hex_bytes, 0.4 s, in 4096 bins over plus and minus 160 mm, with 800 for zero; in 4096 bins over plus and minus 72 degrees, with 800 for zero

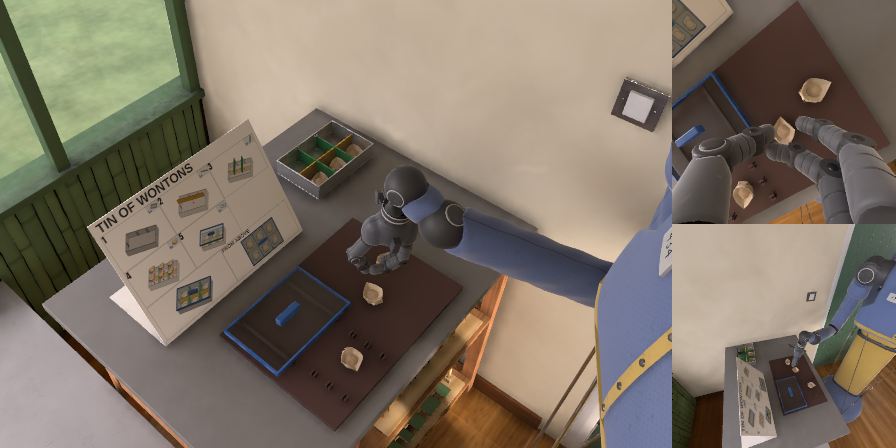R 88 1069 844, -14 98 11, 97 12 20, 7, tips 0 -23 177, 15 24 178, -15 -10 160. Base. Camera 1171, 0 74 67, 100 0 0

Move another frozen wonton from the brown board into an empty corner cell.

6AB7E68097EF7E17D1F3F800800800800800800800800800800800800
